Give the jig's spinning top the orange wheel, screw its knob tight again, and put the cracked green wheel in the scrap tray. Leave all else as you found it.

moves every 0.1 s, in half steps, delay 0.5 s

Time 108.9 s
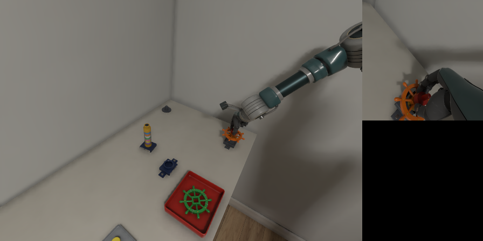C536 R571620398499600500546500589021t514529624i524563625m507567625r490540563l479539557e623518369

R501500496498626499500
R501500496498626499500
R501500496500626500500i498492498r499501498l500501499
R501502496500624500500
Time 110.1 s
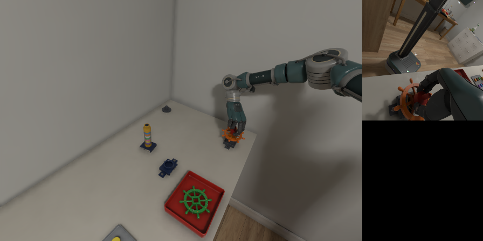C536 R572620398501600500487500401021t516529624i524564626m506566625r490542556l478542551e615531371

Rt501500500i500501500m500499500
Rt501499500m500501500
Rt500499500i500502500m500502500
R499500497500470500500t500499500i500502500m500503500
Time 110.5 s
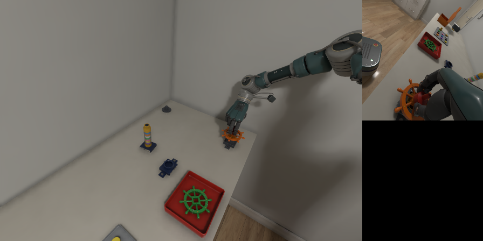C536 R572620397500600500435500424021t516529624i524563626m506566625r490542556l478542551e623521369

R500498496500422500500t499498500i500503500m500503500
R499498497500386500500t499491500i500510500m500508500r500500503l501498502
R499500497500374500500t498489500i500511500m500508500r500499504l501497503
R501498498500372500500t499492500r500497504l500498505
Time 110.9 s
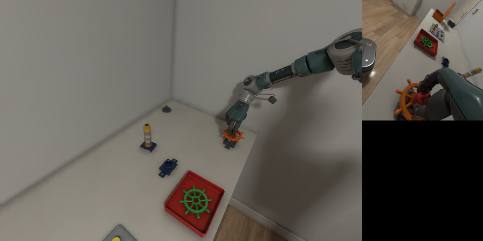C536 R571620398500600500435500424025t517526624i524565626m506567625r490542556l478542551e623521369

R503498499503372499500t499498500r500499505
R503496499503372499500l500500503
R503496499501372498500t500501500r500500504
R502496501501372498500r500500502l501500502
